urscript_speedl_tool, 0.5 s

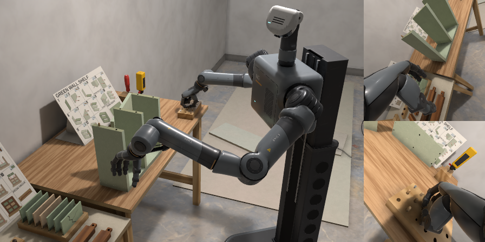R 24 1056 2070, 0 100 0, -99 0 11, 0, tips 17 35 107, 25 53 109, 6 44 69, -13 40 61. L -202 858 1143, -15 98 -14, 58 -3 -82, 70, tips 17 -3 124, 27 -90 125, 6 -90 125, -16 -90 121. Base. Camera 1092, -1 48 88, 100 1 0

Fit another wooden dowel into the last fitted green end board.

speedl(in_tool([0.000, 0.001, -0.012, 0.00, 0.00, 0.00]), a=5) # right
rq_move(253) # right
set_thumb([-0.001, -0.002, 0.000]) # right
set_index([-0.002, 0.000, 0.000]) # right
set_middle([0.000, 0.001, -0.007]) # right
set_ring([0.000, 0.002, -0.005]) # right
speedl(in_tool([0.000, 0.000, 0.000, 0.00, 0.00, 0.00]), a=5) # left
rq_move(69) # left
set_thumb([0.000, 0.000, 0.000]) # left
set_index([0.000, 0.000, 0.000]) # left
set_middle([0.000, 0.000, 0.000]) # left
set_ring([0.000, 0.000, 0.000]) # left
set_base([0.000, 0.000, 0.000])
